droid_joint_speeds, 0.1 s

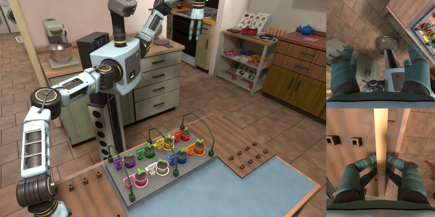R joints 77 110 -99 60 -75 74 -106, 162 -754 68, -1 0 -100, -59 -81 0, 12, tips 18 -13 130, 19 16 131, -19 16 131, -19 -13 131. L joints 158 30 -127 80 -37 106 -51, 415 185 464, 0 0 -100, 0 -100 0, 112, tips 19 66 131, 19 -66 131, -19 -66 131, -19 66 131. Torso joints 687. Base. Camera 555 -958 753, -22 79 -57, 96 28 1

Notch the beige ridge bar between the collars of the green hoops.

[-0.03, 0.19, 0.79, 0.41, -0.35, 0.70, 0.97, 1.00, 0.000, 0.000, 0.000, 0.000, 0.000, 0.000, 0.000, 0.000, 0.000, 0.000, 0.000, 0.000, 0.00, -0.01, 0.00, -0.02, 0.00, 0.01, 0.00, 0.00, 0.000, 0.000, 0.000, 0.000, 0.000, 0.000, 0.000, 0.000, 0.000, 0.000, 0.000, 0.000, -0.004, 0.000, 0.000, 0.00]
